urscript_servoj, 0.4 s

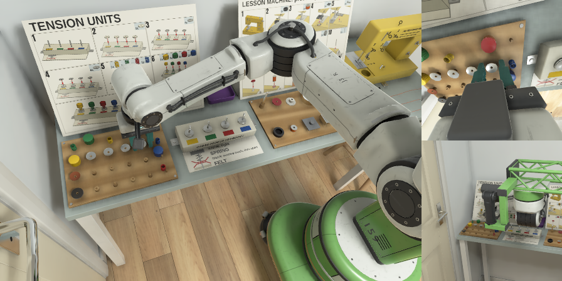R joints 90 85 -104 101 82 -77 100, 699 -397 18, 0 1 -100, -100 -4 0, 32. Torso joints 369. Base. Camera 722 42 704, -26 -49 -83, -95 30 12
servoj([1.5757, 1.4838, -1.8180, 1.7690, 1.4398, -1.3457, 1.7444])
rq_move(168)
set_torso([0.369])
set_base([0.000, 0.000, 0.0000])

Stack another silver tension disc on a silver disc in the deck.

servoj([1.5753, 1.4832, -1.8182, 1.7681, 1.4391, -1.3455, 1.7439])
rq_move(187)
